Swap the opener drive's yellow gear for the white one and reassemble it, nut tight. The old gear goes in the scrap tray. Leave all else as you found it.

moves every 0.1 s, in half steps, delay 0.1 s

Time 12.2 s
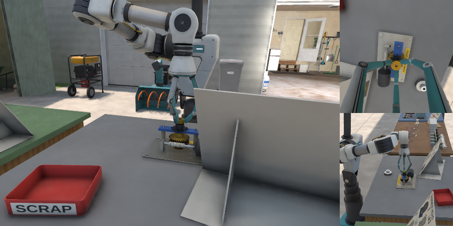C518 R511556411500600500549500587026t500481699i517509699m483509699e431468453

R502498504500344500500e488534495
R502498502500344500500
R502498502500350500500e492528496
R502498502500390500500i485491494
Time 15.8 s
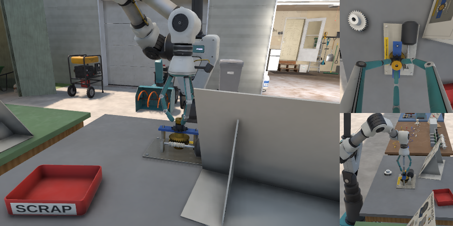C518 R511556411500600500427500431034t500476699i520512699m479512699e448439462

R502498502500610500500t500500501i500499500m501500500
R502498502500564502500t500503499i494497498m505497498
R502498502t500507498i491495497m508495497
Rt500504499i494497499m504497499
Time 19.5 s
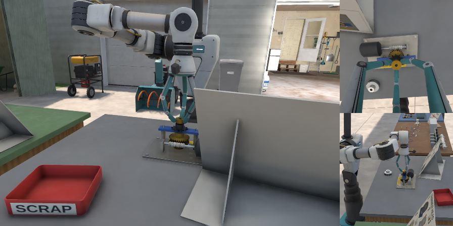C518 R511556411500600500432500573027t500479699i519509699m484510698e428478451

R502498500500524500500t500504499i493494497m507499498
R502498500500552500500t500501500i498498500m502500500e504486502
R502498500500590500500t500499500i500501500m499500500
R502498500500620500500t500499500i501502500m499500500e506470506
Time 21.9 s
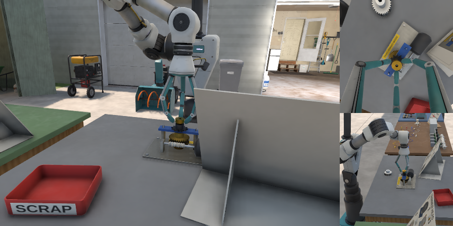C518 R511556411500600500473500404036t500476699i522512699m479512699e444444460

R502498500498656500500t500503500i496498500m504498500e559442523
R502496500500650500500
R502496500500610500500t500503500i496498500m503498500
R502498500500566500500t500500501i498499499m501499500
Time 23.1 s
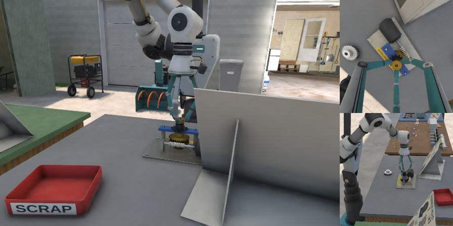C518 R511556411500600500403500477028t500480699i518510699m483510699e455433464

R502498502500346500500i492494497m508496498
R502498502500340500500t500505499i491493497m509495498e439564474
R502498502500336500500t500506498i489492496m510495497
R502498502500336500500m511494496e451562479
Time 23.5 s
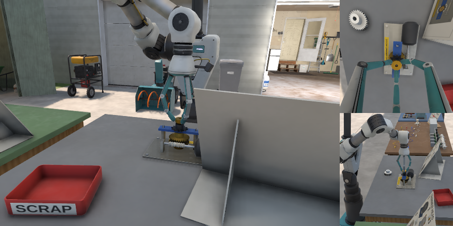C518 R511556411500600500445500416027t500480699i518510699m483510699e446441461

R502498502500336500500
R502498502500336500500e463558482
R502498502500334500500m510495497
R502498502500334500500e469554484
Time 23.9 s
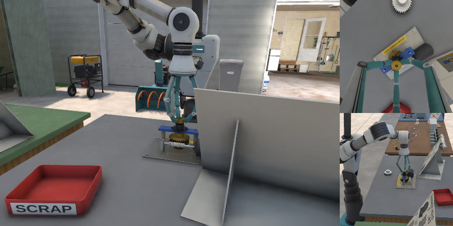C518 R511556411500600500530500405027t500480698i518510699m483510699e439451458

R502498502500334500500
R502498502500336500500e479550485
R504498502500336502500
R502498502500336502500e481546489
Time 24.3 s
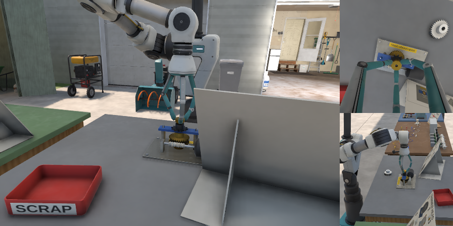C518 R511556411500600500593500463027t500480698i517510699m483510699e434459456

R502498502500334500500t500505499i490492496m512495496
R502498502500334500500e483546489
R502498502500334500500e484544491
R502500502500336500500e488540491
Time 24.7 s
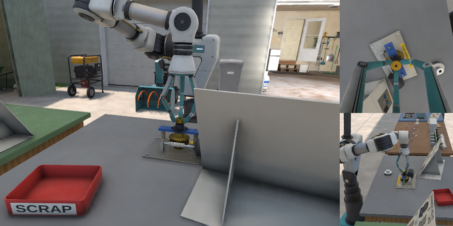C518 R511556411500600500587500549027t500480699i517509699m483510699e431466454

R502500502500336500500
R502498502500336500500i492494497m511497497e488538493
R502500502498334500500t500507499i491494497m512496497
R502498502498334500500e492530496
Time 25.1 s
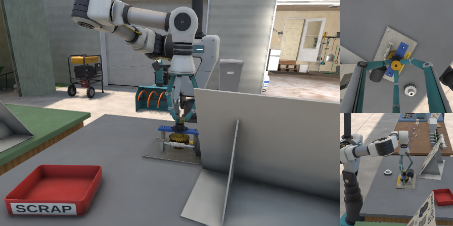C518 R511556411500600500518500598027t500479699i517509699m483509699e430472452

R502500502500342500500t500505499i492495498m510497498
R502500500500384502500t500507498i491494497m510497497
R502500500i490494497m511497497
hold
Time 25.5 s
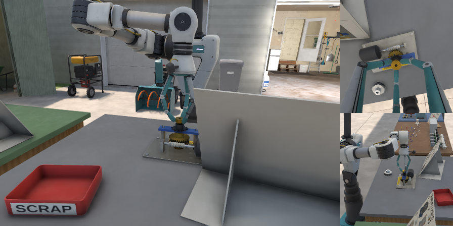C518 R511556411500600500439500579027t500479699i518508699m484509699e429477451

R502500502500490500500
hold
hold
Ri489495496m510495496
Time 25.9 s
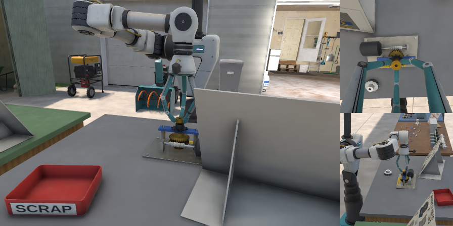C518 R511556411500600500429500571027t500479699i518509699m484510699e429478451

R502500500500504500500t500505499i492496498m507496498
R502500500500524500500t500502499i497499499m502499499
R502500500500550500500t500499500i501500500m500501500
R502498502500588500500t500499500i501501500m499501500e500482506
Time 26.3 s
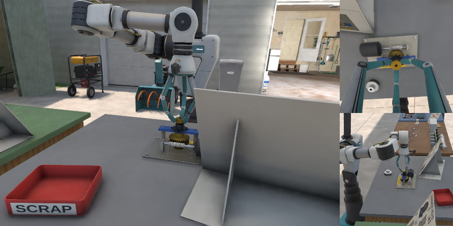C518 R511556411500600500434500575028t500479699i519508699m483510699e428478451

R502498502500620500500t500498500i502501500m498501500
R504496502500642500500t500498500i502502500m498501500e504468508
R504498500500652500500t500498500m498500500
R504498500500658500500t500499500i501501500m498501500e510466507
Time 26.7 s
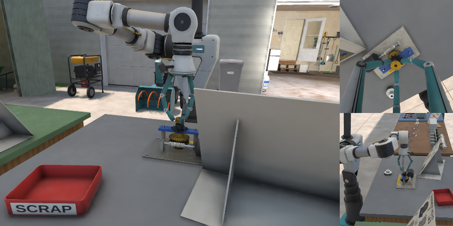C518 R511556412500600500479500598033t500476699i520510699m482512699e429474452

R502498500500658502500i501501500m498501500
R502498500500658502500i501501500e512464507
R502498502500658500500i500501500m499500500e512462509
R504498502500658500500i500501500
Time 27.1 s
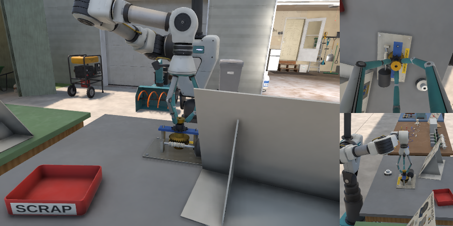C518 R511556411500600500560500580036t500475699i522511699m479513699e430469453

R504498502500658500500e509460513
R502498500500658500500
R502498500500660500500e515460511
R502498500500660500500
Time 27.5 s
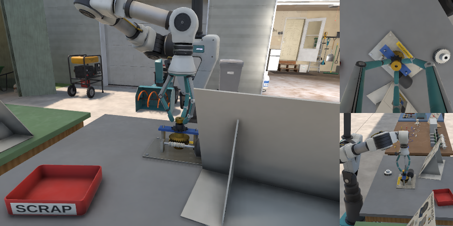C518 R511556411500600500600500508036t500475699i522512699m479512699e433462454

R502498500500658500500e521454513
R502498502500658500500
R502498500500658500500e527452514
R502496502500658500500
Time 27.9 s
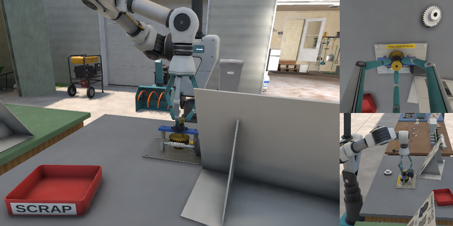C518 R511556411500600500564500423036t500475699i522512699m479512699e436455456

R502498502500658500500e533448516
R502498502500658500500
R502498500500658500500e543444519
R502498500498658500500
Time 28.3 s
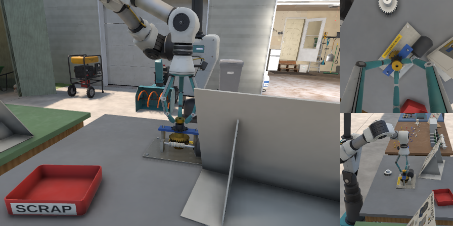C518 R511556411500600500484500401036t500475699i522512699m479512699e441447459

R502498500500658500500t500502500i498499500m502499500
R502496500500660500500t500504500i496498500m504498500e557444523
R502496500500652500500t500504500i496498500
R502496500500612502500t500501500i499500500m501499500
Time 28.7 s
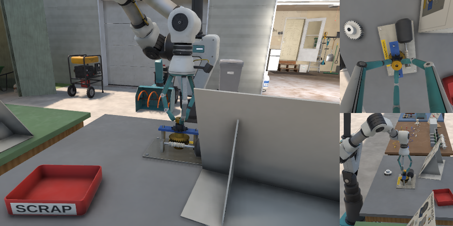C518 R511556411500600500421501438032t500477699i520511699m481512699e449439462

Rt500504499i494497498m505496498
Rt500507498i489494497m509494497
R502500502500510500500t500504499i493496498m506497498
Ri494498498
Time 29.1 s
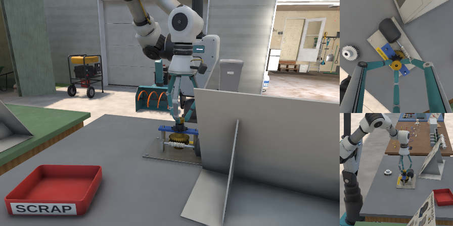C518 R511556411500600500402500482027t500480699i518510699m483510699e455433464

Rt500504499
Rm504496499
R502498502500492500500i493498498
R502498502500450500500
R502498502500402500500e455538483
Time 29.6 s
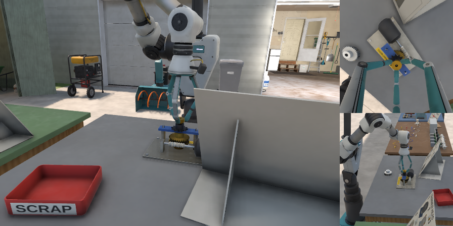C518 R511556411500600500402500483027t500480699i518510699m483510699e455433464

R502498502500364500500
R502498502500346500500i494495498m506498498e441558477
R502498502500338500500i494494498m507498498
R502498502500336500500t500505498i493493497m508497497e447560479
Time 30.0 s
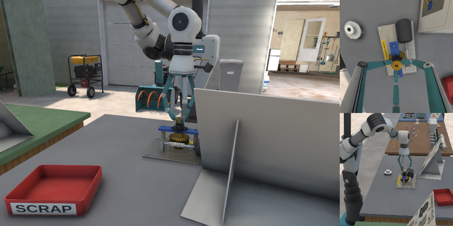C518 R511556411500600500428500430028t500480699i517512699m482509699e447440462

R502498502500336500500t500506498i492493497m509497497
R502498500500336500500e457562479
R504498500500336500500t500505499i491492497
R504498500500334500500e465556484
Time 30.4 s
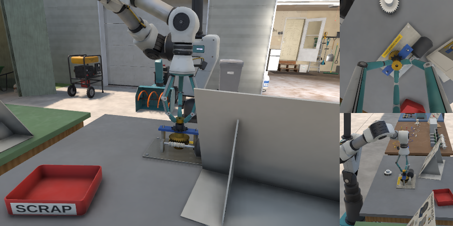C518 R511556411500600500508500400027t500481698i518511699m483510699e440449458

R504498502500334500500
R504498502500334500500e475550487
R502498502500336500500i493493497
R502498502500336500500e477550489
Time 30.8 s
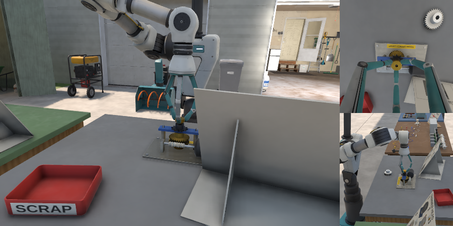C518 R511556411500600500583500444027t500480699i517510699m483510699e435457456

R502498502500336500500
R502498502500334500500e483546489
R502498502500334502500
R502498504500334502500e488538491
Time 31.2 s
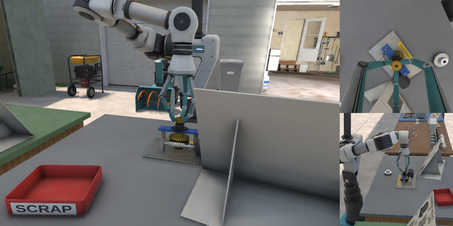C518 R511556411500600500596500528027t500480699i517510699m483510699e432465454

R502498502500334500500
R502498502500334500500e488538493
R502498502500336500500
R502498502500336500500e488534495
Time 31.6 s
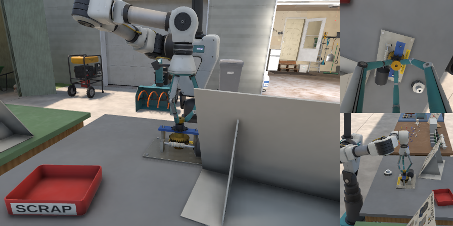C518 R511556411500600500548500588027t500480699i517510699m482509699e430471452

R502498502500336500500
R502498502500342500500e492530496
R502498502500384500500i493494498m509498498
R502498502498432500500
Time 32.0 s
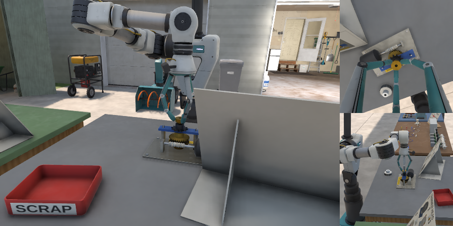C518 R511556411500600500453500588027t500480699i517509699m483509698e429477451

hold
hold
hold
hold
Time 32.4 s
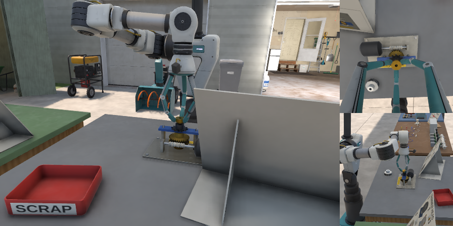C518 R511556411500600500430501571027t500480699i518509699m483509699e428478451

R502498502500522500500t500505498i494496498m506499498
R502498502500550500500t500502499i498499499m502499499
R502498500500590500500t500499500i500501500m499500500e504486502
R502498500502622500500t500499500i501501500m498500500
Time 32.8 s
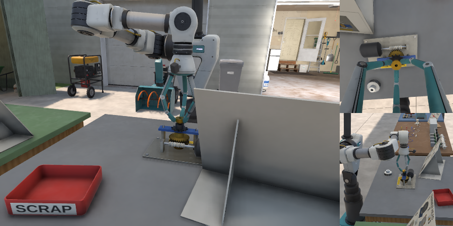C518 R511556411500600500436501577028t500479699i519509699m484510698e428478451

R502498500502642500500t500498500i502502500m498500500e508472504
R502498500500652500500m498500500
R502498502500656502500e510464507
R504498502500658502500
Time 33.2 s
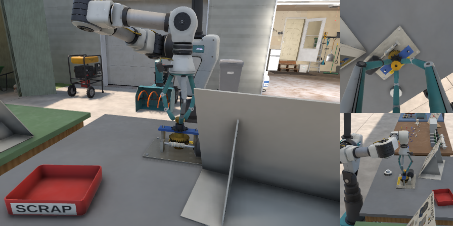C518 R511556411500600500500500600033t500477699i521510699m481511699e429474452

R504498502500658500500e512462507
R504498500500658500500m499501500
R502498502500658500500i500501500e509462511
R502498502500658500500t500499500
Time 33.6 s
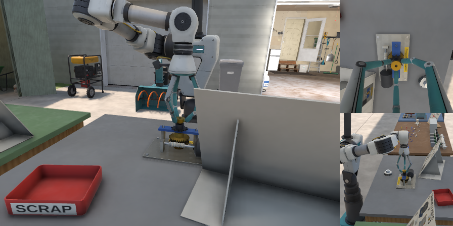C518 R511556411500600500568500574033t500477699i521511699m480511699e431468453

R502498500500658500500t500499501m499501501e513460511
R502498502500658500500
R502498500500658500500i501501501e515454515
R502498500500658500500
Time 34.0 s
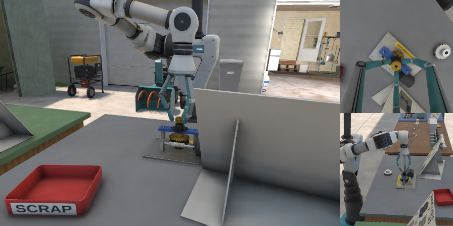C518 R511556411500600500599500487036t500476700i521512699m479512700e433461455

R504498500500658500500e523452513
R504498500500658500500
R502498502500658500500e527450516
R502498502500660500500
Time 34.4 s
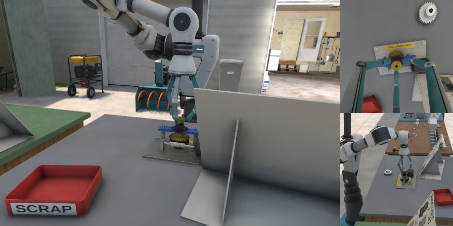C518 R511556411500600500556500417037t500476700i522513700m478513700e437454457

R502496502500660500500e535446518
R502496500500658500500
R502498500500658500500e545444521
R502498500500658500500t500503500i497498500m503498500
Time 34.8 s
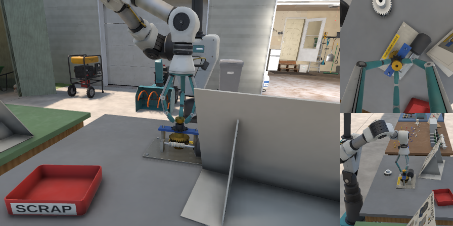C518 R511556411500600500474500403037t500476700i522513700m478513700e442446459

R502498500500658500500t500505500i495497500m505497500
R502498500500650502500t500501500i499499500m501499500e559446521
R502498502500612502500t500505499i493496498m506496498
Rt500509497i488494496m511494496
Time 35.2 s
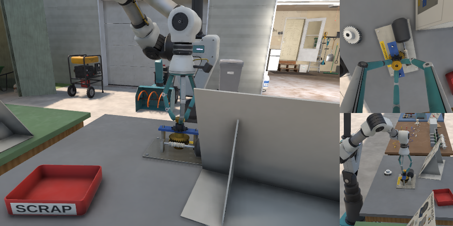C518 R511556411500600500411500455030t500479700i519511700m482511700e450437463

R502498502
Rt500505498i492496497m505496498
Rt500504499
Ri492497498
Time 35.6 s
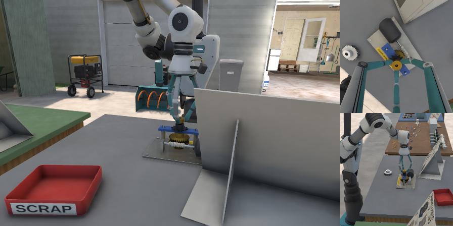C518 R511556411500600500402500482027t500480699i519509699m484510699e454434464

R502498502498492500500
R502498502500452500500
R502498502500404500500e453540483
R502498500500364500500
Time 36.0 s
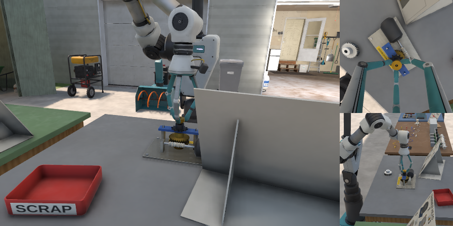C518 R511556411500600500404500471028t500480699i518510700m483509699e453434464

R502498502500346500500e439560476
R502496502500338500500
R502496502500336500500i492494497m507497498e449562479
R502498500500336500500t500506498i491493497m508497498
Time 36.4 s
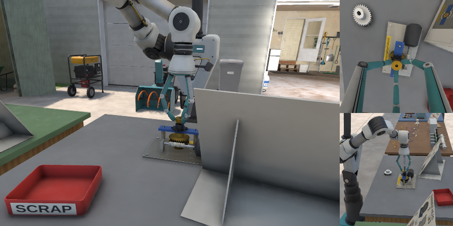C518 R511556411500600500446500416028t500480699i518511700m483509699e444443460

R502498500500336500500t500507498i491492496m510496497e459560482
R502498502500336500500i490492496
R504496502500334500500e469554484
R504496502500334500500m510495497
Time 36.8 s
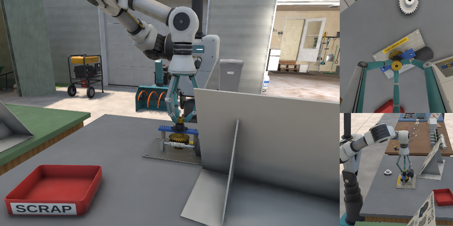C518 R511556411500600500541500409027t500481699i518511699m483510699e438452458

R504496502500334500500e475550487
R504496502500336500500
R504498502500336502500e481548487
R504498502500336502500e483544489
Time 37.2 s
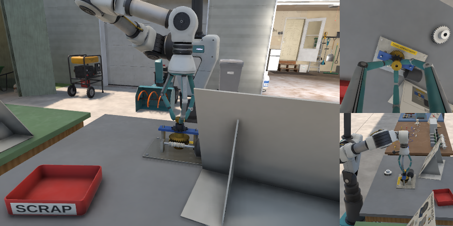C518 R511556411500600500597500474027t500481699i517511699m482509699e433460455

R504496502500334500500i492492497m511497497
R502496502500334500500e482540491
R502498502500334500500
R502498502500334502500e488540491
